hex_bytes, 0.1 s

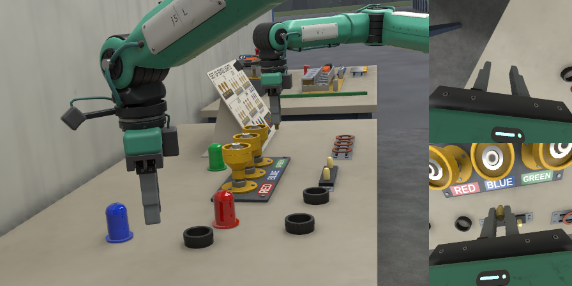R 136 279 1398, 0 100 0, 26 0 97, 15. L -109 260 729, 0 100 -1, -9 1 100, 34. Base. Camera 442, -2 23 97, 100 8 0

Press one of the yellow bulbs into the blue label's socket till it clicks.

9068057A9800800800EC3800800800800800800B05800800800
